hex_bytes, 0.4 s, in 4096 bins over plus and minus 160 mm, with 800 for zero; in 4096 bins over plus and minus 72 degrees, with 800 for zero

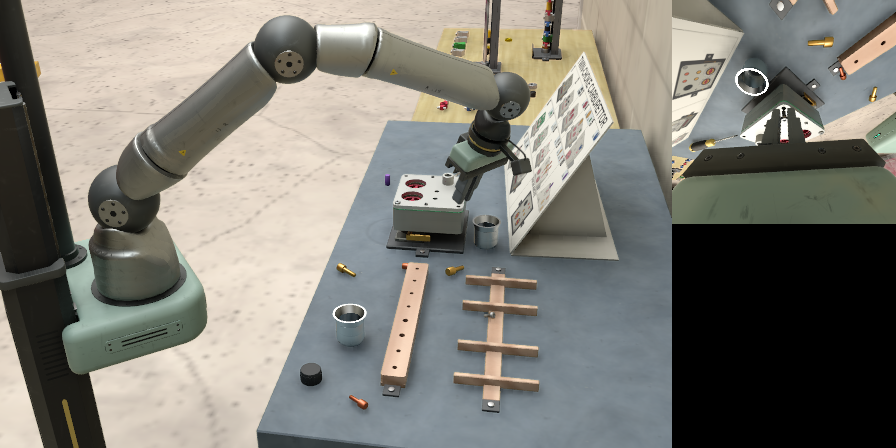R 205 631 1293, -23 92 30, -79 0 -61, 9. Base. Camera 746, -2 47 88, 100 4 0

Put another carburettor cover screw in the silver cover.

8077FC844800800800FFF800800800
